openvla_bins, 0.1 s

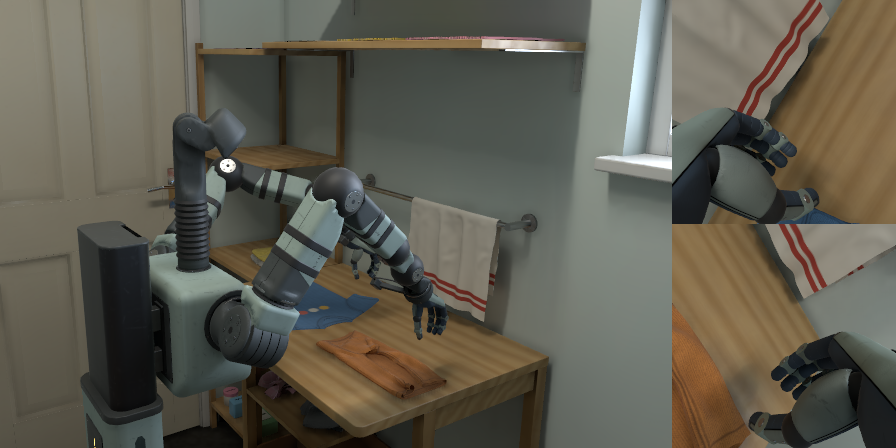R 205 246 1491, 0 97 25, 68 -18 72, 32, tips 12 17 104, 18 61 105, 3 61 105, -10 62 102. L 78 137 1770, -2 97 25, -93 7 -36, 32, tips 12 -17 104, 18 -61 105, 3 -61 105, -11 -62 102. Base. Camera 726, 1 -97 -25

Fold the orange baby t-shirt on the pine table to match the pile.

126 130 124 128 121 126 96 128 129 128 128 128 128 128 128 128 128 128 128 132 130 121 128 135 130 99 128 128 128 128 128 128 128 128 128 128 129 128 128 128 128
